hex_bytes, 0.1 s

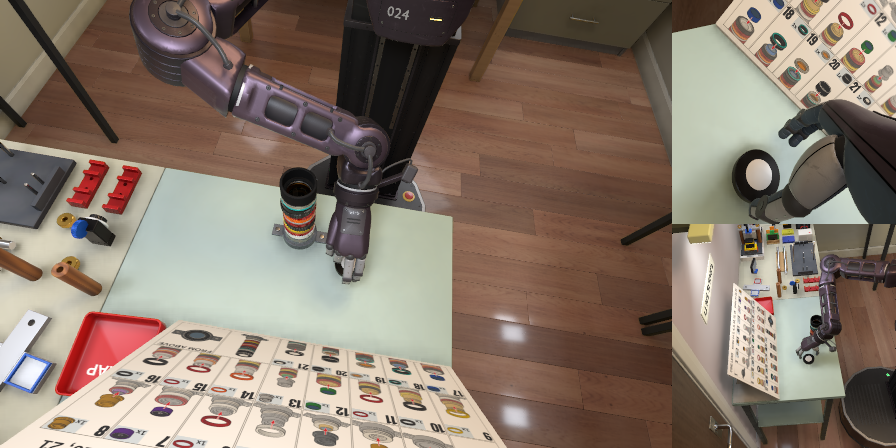R 72 573 233, 0 100 1, -10 1 -100, 63, tips 13 2 104, 20 77 105, 5 78 105, -9 33 55, -18 33 49. Base. Camera 621, 7 89 45, 100 -8 0

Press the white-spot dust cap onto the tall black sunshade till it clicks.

7FE7FA8247FE7EB83035C800800800800800800800800800800800800800800800800800800
